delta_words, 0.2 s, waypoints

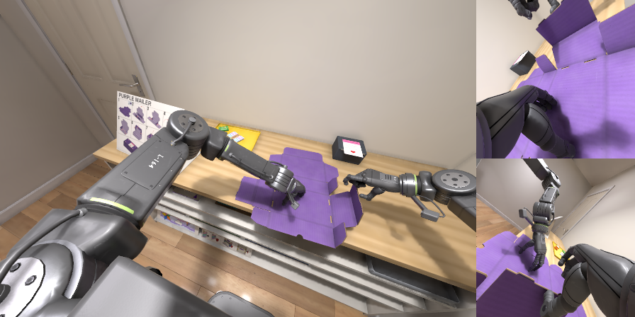R 372 438 301, -35 91 22, -77 -41 49, 31, tips 13 10 91, 13 70 92, 5 37 62, -8 34 56, -18 33 50. L 216 553 339, 1 100 1, -87 1 -49, 70, tips 11 3 104, 17 -80 105, 3 -79 104, -10 -81 102, -23 -80 90. Base. Camera 566, 0 70 72, 100 0 0

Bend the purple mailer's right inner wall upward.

R right 21 up 23 near 6 tipnear 6 cw 2 tipright 6 open 1t500500500i500499500m499500500r500501500l500501500 L left 12 up 26 near 4 cw 3 tipright 1 close 2t502497501i500500500m501499501l499499499
